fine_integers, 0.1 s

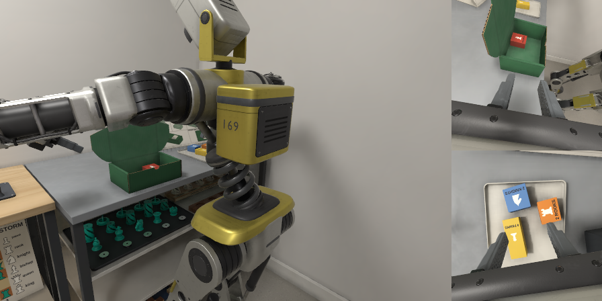R 544 -412 905, 31 7 -95, 20 -98 -1, 65. L 438 245 983, 0 -82 -57, -100 0 0, 40. Base. Camera -428 494 1217, 65 -71 -29, -73 -68 3
54378,-41249,90538,-30443,-3094,-5011,6530,43766,24504,98261,16378,-16430,8595,3988,0,0,0

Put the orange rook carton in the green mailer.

56677,-45829,90121,-30506,-3577,-4852,6530,43766,24512,98226,16395,-16421,8601,3988,-2,0,0
